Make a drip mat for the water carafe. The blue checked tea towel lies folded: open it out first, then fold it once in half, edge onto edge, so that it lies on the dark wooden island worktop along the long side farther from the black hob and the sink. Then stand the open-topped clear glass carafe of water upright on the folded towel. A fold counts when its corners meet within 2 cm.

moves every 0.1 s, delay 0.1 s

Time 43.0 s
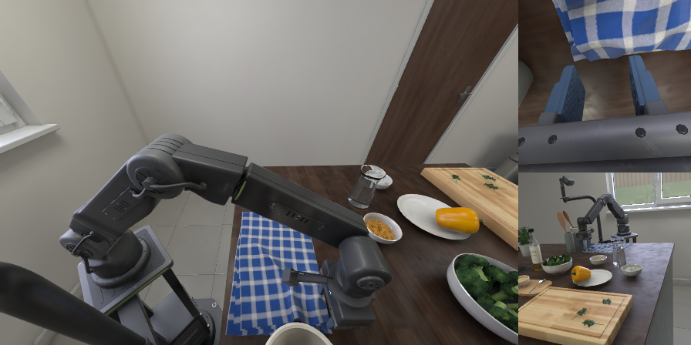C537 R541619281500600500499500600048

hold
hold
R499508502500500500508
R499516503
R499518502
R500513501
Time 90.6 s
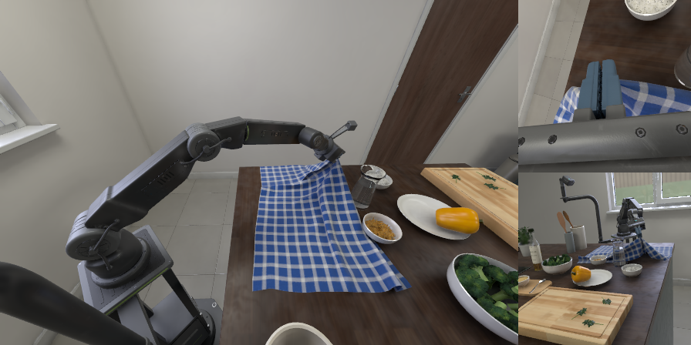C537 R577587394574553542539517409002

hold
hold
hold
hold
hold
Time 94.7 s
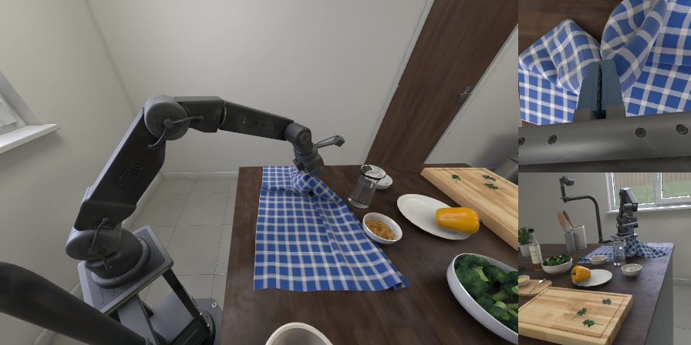C537 R549598373551582526529513405002

R489512493504501492500
R494507496502500495500
R497504499501500498500
hold
R500500500
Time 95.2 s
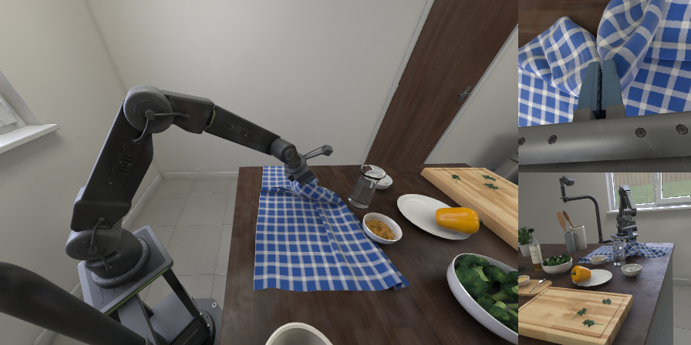C537 R546602371557577529530514406002

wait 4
R508496505500500499500
R516492511500499498500
R524488516501498498500
R529486519501498497500
R532485521501498497500
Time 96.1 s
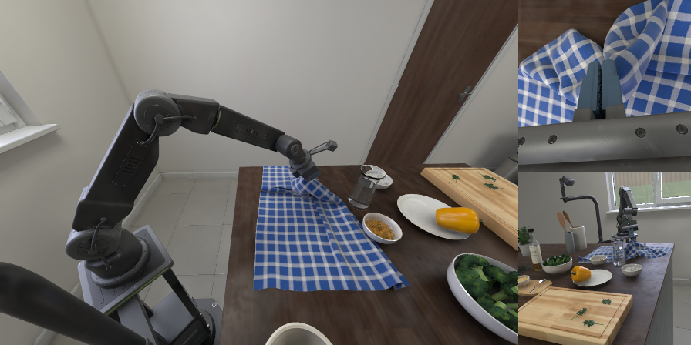C537 R555597377559575531532514406002

R533487521501498496500
R534490520502499494500
R535495520504499492500
R536500520505499490500
R536507518505499488500
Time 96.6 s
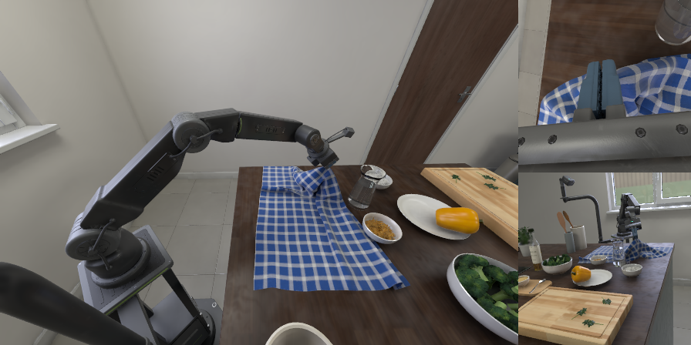C537 R573593388566566536536514408002

R532516515505500489500
R526525511504500491500
R518533507503500494500
R511536503
R506535501501500498500
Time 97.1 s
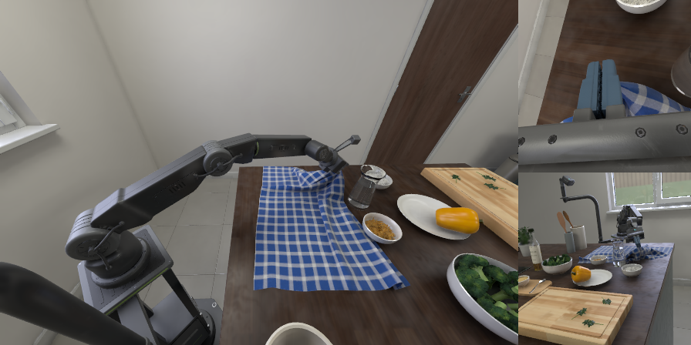C537 R585607394574555540538515409002

R504530500
R502524500
R502516500
R501509500
hold
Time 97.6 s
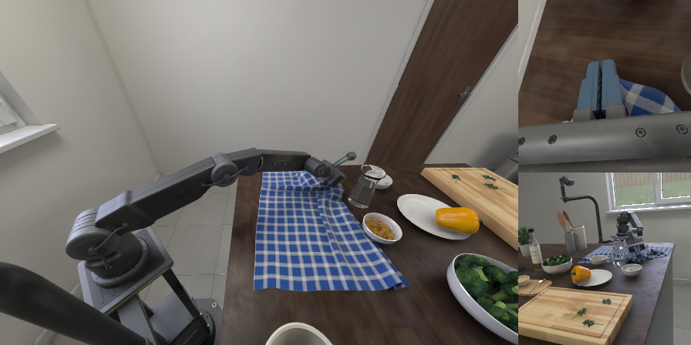C537 R586618394574554540538515409002

hold
R500499500500500499538
hold
hold
hold
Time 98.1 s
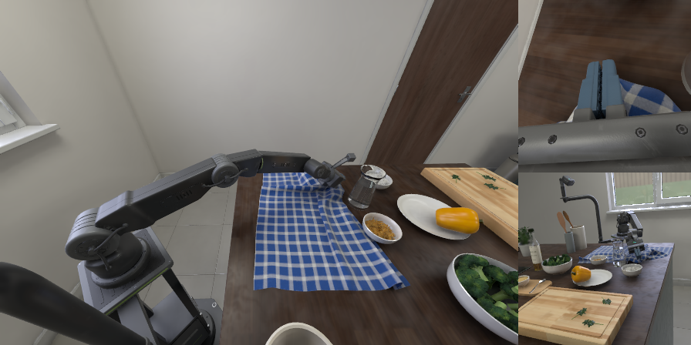C537 R586618394575553540539514409002

hold
hold
hold
hold
R500499500
